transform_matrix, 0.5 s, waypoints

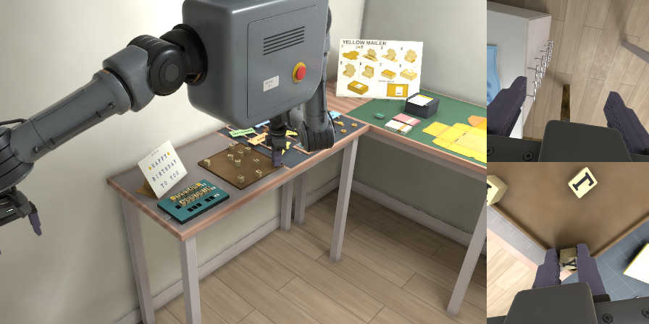R 281 -430 30, 0 0 -100, 83 -55 0, 23. L 337 526 185, 0 0 -100, 0 -100 0, 94. Base. Camera -710 743 977, 60 -60 -53, -71 -71 0
right matrix: 0.553 0.833 0.001 0.281 0.833 -0.553 0.001 -0.430 0.001 0.000 -1.000 0.030; gripper: 0.023
left matrix: 1.000 0.000 0.000 0.337 0.000 -1.000 0.000 0.526 0.000 0.000 -1.000 0.185; gripper: 0.094
base: 0.000 0.000 0.000

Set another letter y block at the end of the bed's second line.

right matrix: 0.552 0.834 0.001 0.281 0.834 -0.552 0.001 -0.430 0.001 0.000 -1.000 0.040; gripper: 0.000
left matrix: 1.000 0.000 0.000 0.338 0.000 -1.000 0.000 0.526 0.000 0.000 -1.000 0.185
